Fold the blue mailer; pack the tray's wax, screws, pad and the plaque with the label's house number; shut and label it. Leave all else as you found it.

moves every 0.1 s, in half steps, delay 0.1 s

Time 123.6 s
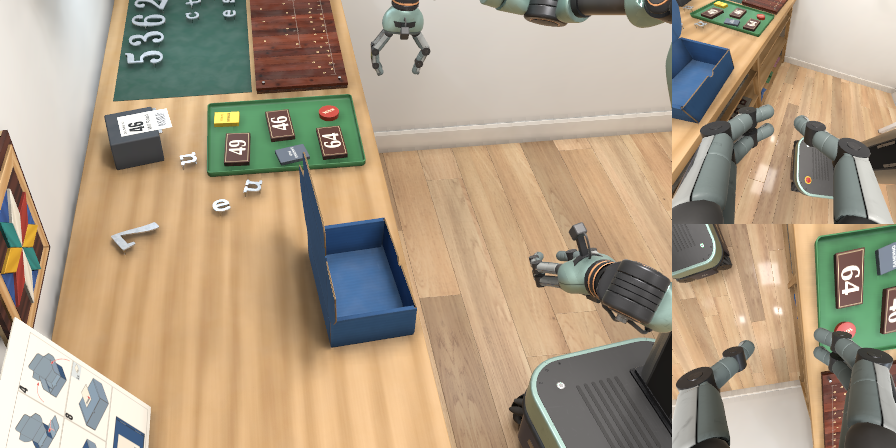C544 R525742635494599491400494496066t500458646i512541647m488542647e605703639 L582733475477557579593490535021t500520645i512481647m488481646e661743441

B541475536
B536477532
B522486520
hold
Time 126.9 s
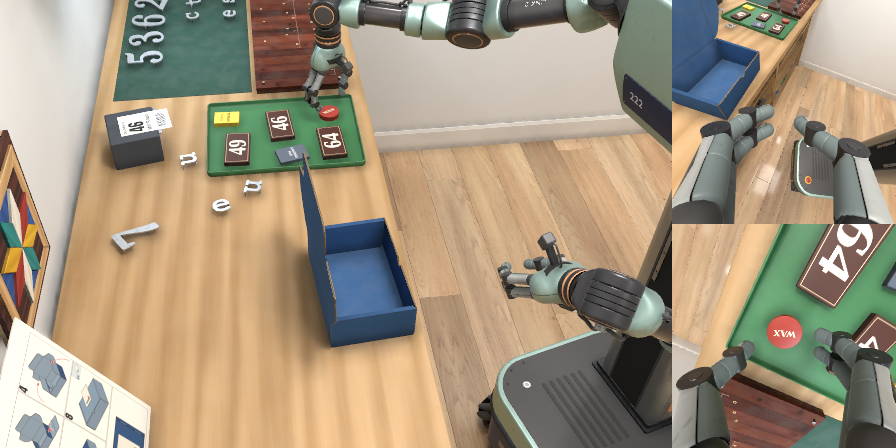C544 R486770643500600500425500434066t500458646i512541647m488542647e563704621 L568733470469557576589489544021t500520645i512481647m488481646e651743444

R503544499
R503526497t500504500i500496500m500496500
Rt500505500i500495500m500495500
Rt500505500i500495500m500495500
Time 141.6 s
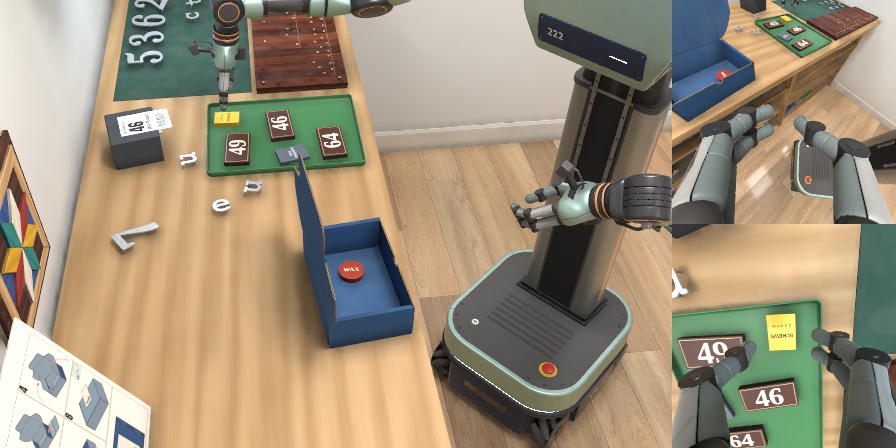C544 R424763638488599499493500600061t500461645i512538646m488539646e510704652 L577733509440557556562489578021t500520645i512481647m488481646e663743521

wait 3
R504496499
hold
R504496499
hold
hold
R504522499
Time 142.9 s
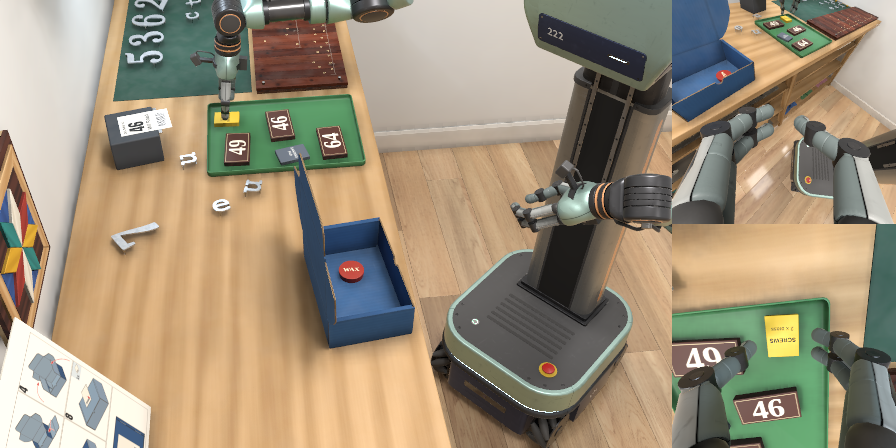C544 R425771637488599499493500600061t500461645i512538646m488539646e510706650 L577733509440557556562489578021t500520645i512481647m488481646e663743521

R503524500t500504500i500496500m500496500
R503508500t500505500i500495500m500495500
hold
Rt500505500i500495500m500495500
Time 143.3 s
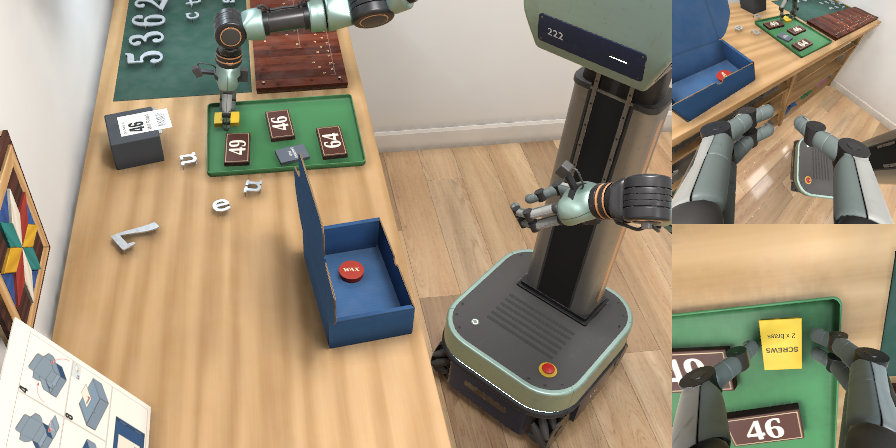C544 R425777637488599499493500600056t500463645i512536646m488538646e510707647 L577733509440557556562489578021t500520645i512481647m488481646e663743521

Rt500505500i500495500
Rt500505500i500495500m500495500
Rt500505500i500495500
Rt500505500i500495500
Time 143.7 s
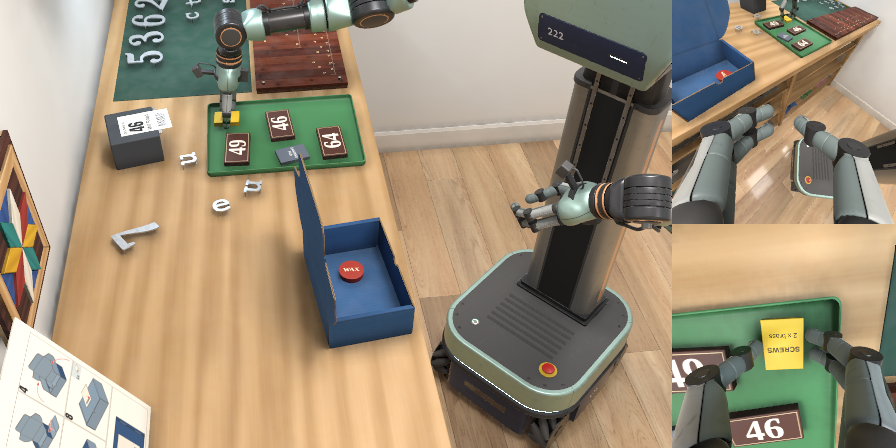C544 R424777637488599500493499600047t500468645i512530646m488536646e510707647 L577733509440557556562489578021t500520645i512481647m488481646e663743521

Rt500501500i500499500m500500501
Rt500503499i500497499m500498500
Rt500506498i500495499m500495500
Rt500509497i500493498m500493499
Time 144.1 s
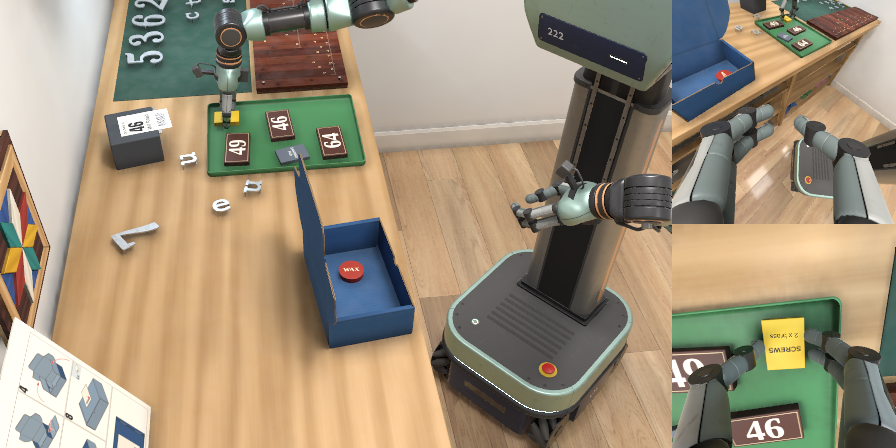C544 R425777637487599500493499600045t500470646i512530647m488535646e510707647 L578733509440557556562489578021t500520645i512481647m488481646e663743521

R504498499t500508498
R504488499i500491498
R503470500t500507499i500490498
R501430501m500497500
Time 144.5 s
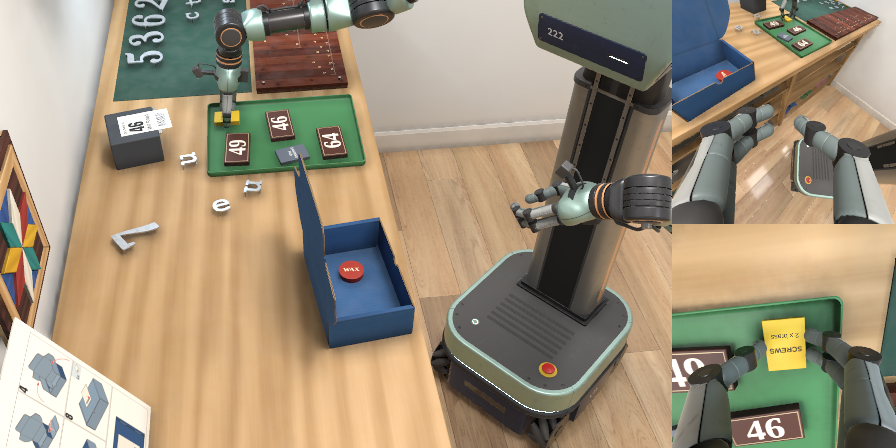C544 R425776637488599499493500600041t500472645i512530646m488531646e510707648 L577733509440557556562489578021t500520645i512481647m488481646e663743521

R504404502t500508498
R504422502
R506468500
hold
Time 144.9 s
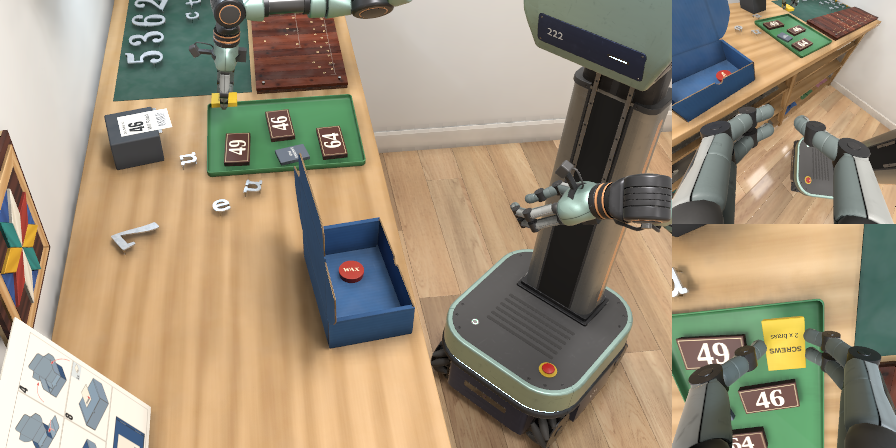C544 R425762637487599499493500600040t500472645i512529646m488531646e510704653 L578733509440557556562489578021t500520645i512481647m488481646e663743521

L501500499
hold
hold
R531482457501480499500
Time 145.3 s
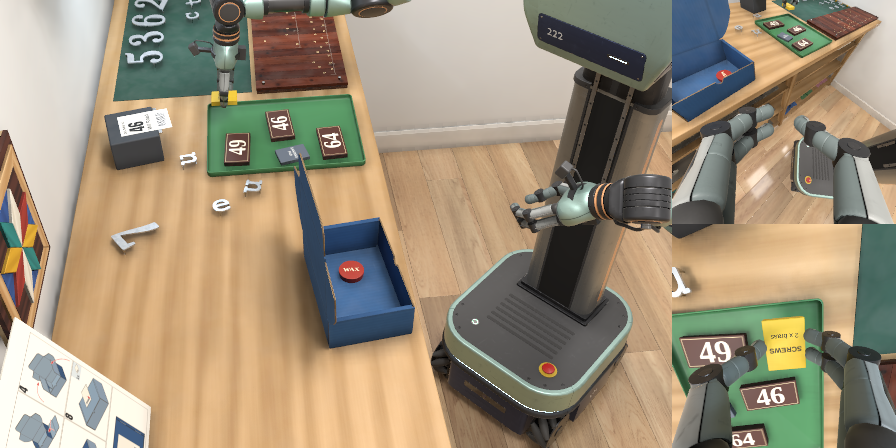C544 R424762637488599499493500600040t500472645i512529646m488531646e510704653 L577733509440557556562489578021t500520645i512481647m488481646e663743521

R556470411502460496500
R571466389502450496500
R574466386500448497500
R579472389500448497500
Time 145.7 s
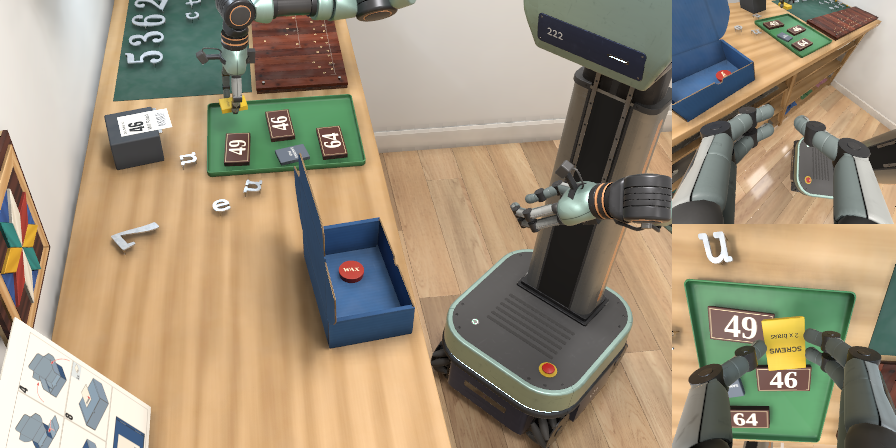C544 R433758623490599498471499596040t500472645i512529646m488531646e513708654 L577733509440557556562489578021t500520645i512481647m488481646e663743521

R584480393500448497500
R588488401499450496500
R593490401497450497500
R593492401497450497500
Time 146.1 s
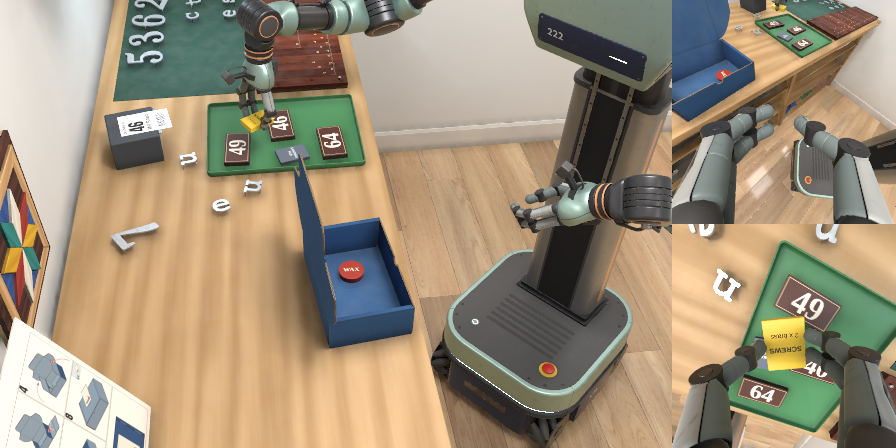C544 R452754598493600494435500576040t500472645i512529646m488531646e518718648 L577733509440557556562489578021t500520645i512481647m488481646e663743521

R592492402496450498500
R593492404490450498500
R592494405482450498500
R593494404477448499500
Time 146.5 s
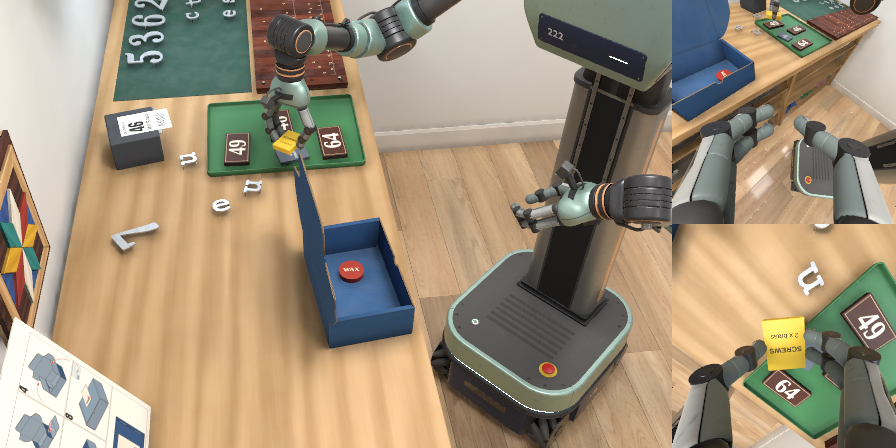C544 R469753581496599490415502553040t500472645i512529646m488531646e522725640 L577733509440557556562489578021t500520645i512481647m488481646e663743521

R593494404476450501500
R586494399483452511500
R576496392490452518500
R570496382492450518500
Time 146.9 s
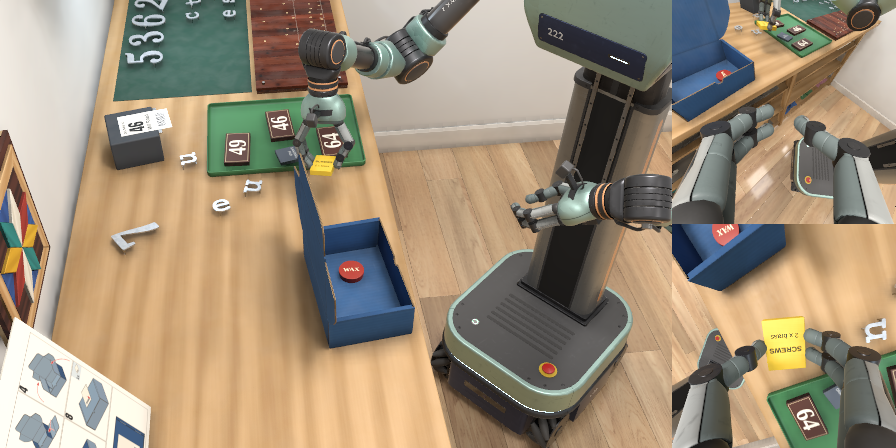C544 R489752558499597474401503514040t500472645i512529646m488531646e536736623 L577733509440557556562489578021t500520645i512481647m488481646e663743521

R558498381495452513500
R544500375504460510500
R529500371511468509500
R522498378516480502500
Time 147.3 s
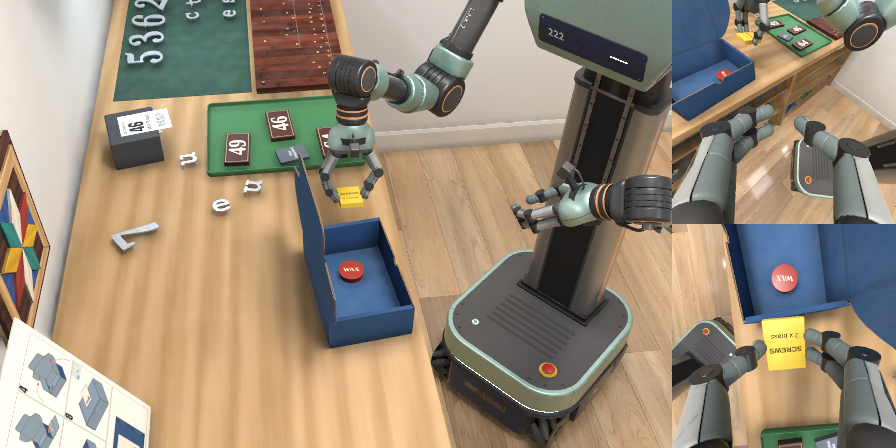C544 R499752536499596472401495486040t500472645i512529646m488531646e547736603 L578733509440557556562489578021t500520645i512481647m488481646e663743521

R516500389517492495500
R511500401514500492500
R508504401
R505506407
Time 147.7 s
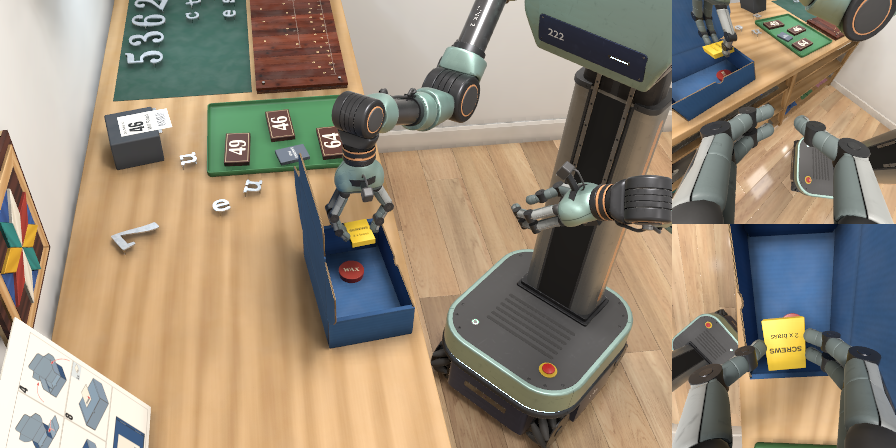C544 R503753512503599484403500476040t500472645i512529646m488531646e549721580 L578733509440557556562489578021t500520645i512481647m488481646e663743521

R499518432
R492534469
R486546497
R483548502
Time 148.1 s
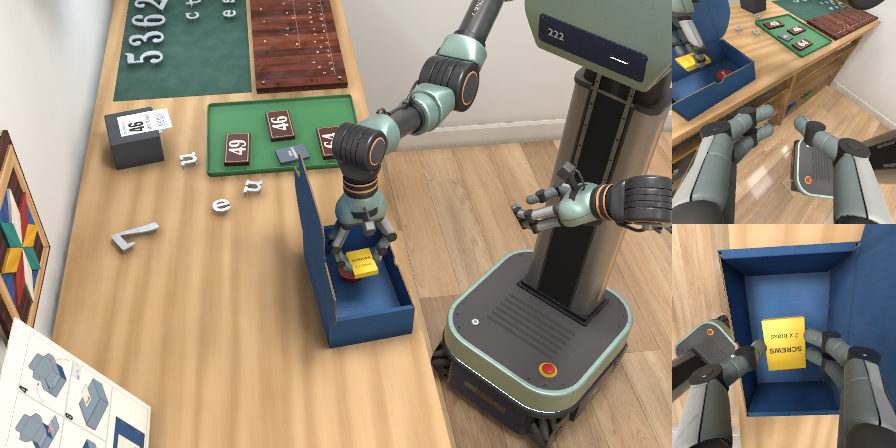C544 R504758497504599485403500477040t500472645i512529646m488531646e545710572 L578733509440557556562489578021t500520645i512481647m488481646e663743521

R486548502
R494552503
R500554503
R503554503
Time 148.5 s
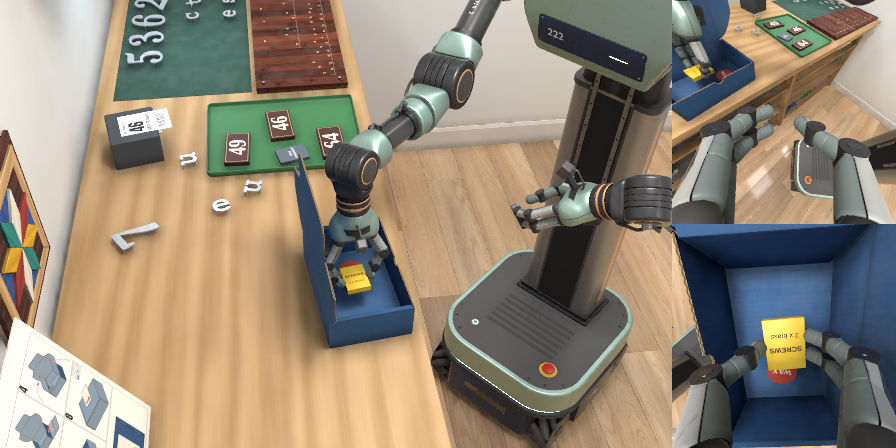C544 R501768497504599484403500477040t500472645i512529646m488531646e544709572 L578733509440557556562489578021t500520645i512481647m488481646e663743521

R503542503
R501530504
R500512503
hold
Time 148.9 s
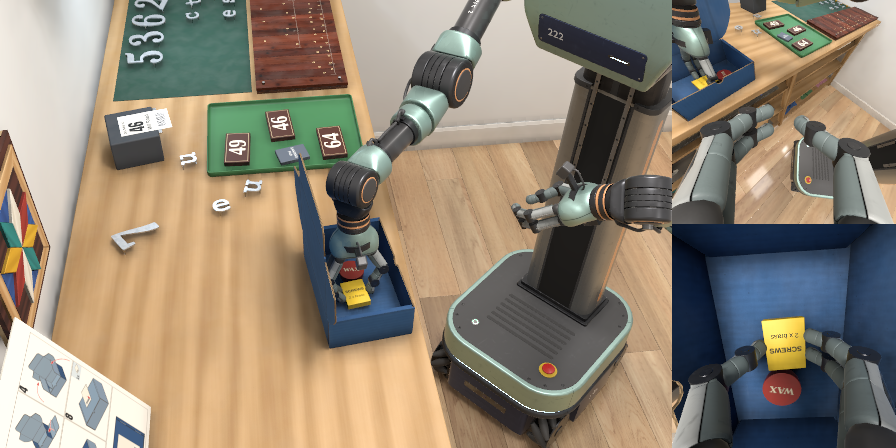C544 R501777497504599484403500477040t500472645i512529646m488531646e543708572 L578733509440557556562489578021t500520645i512481647m488481646e663743521

hold
hold
Rt500505499i500493499m500498500
Rt500501500i500498500m500499500
Rt500499500i500501500m500501500
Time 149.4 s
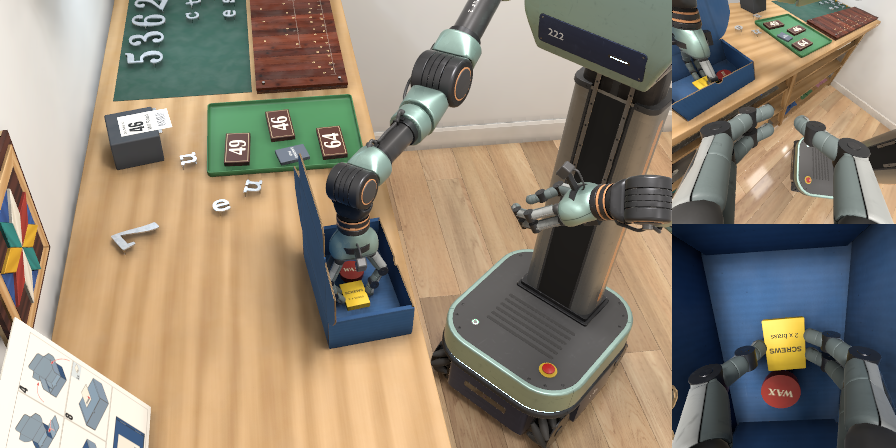C544 R501777497504599484403500477041t500472645i512529646m488531646e543707572 L578733509440557556562489578021t500520645i512481647m488481646e663743521

Rt500498500i500503500m500503500
Rt500497500i500504500m500504500
Rt500493500i500505500m500507501
R501500504500500500500t500492500i500505500m500509501
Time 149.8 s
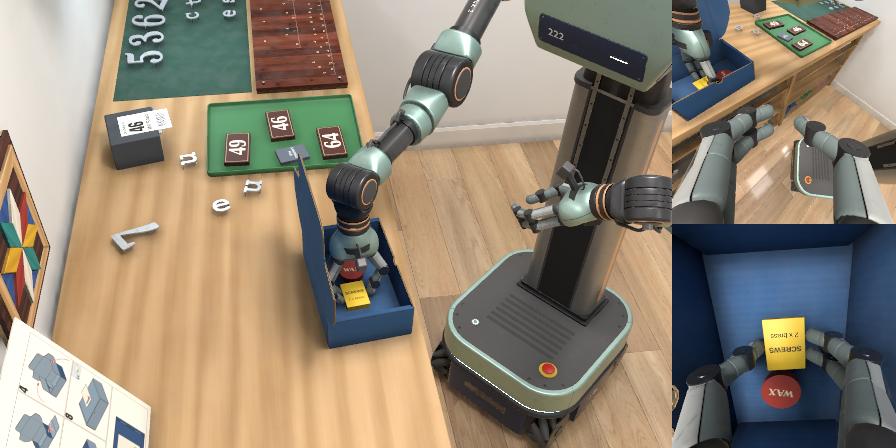C544 R501777497504599484403500477046t500469645i512532647m488532645e543707572 L578733509440557556562489578021t500520645i512481647m488481646e663743521

Ri500504500m500511501
Rm500511501
Rm500510501
R501496504m500509501
